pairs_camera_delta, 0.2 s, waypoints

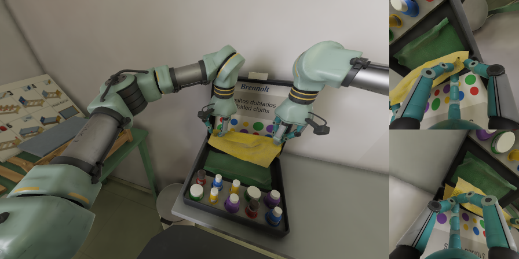R 282 34 487, 3 77 64, -94 -19 27, 6, tips 0 3 145, 12 8 140, -12 10 149. L 92 7 551, 3 77 64, -94 -20 27, 16, tips 0 30 147, 9 -3 147, -8 -4 146. Base. Head 20 36. Camera 477, 0 -81 -59

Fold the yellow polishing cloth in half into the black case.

R: position x=+4 y=-5 z=+6 rotation rx=+0.9 ry=+0.0 rz=+0.0 grip=+10 thumb thumb_x=+0 thumb_y=+14 thumb_z=-9 index index_x=+0 index_y=+0 index_z=+0 middle middle_x=+27 middle_y=-19 middle_z=-19 | L: position x=+6 y=+6 z=+13 rotation rx=+0.8 ry=+0.2 rz=-0.3 grip=-4 index index_x=-2 index_y=+0 index_z=-1 middle middle_x=+3 middle_y=+1 middle_z=-1 | base forward=+0 left=+0 turn_left=+0.0
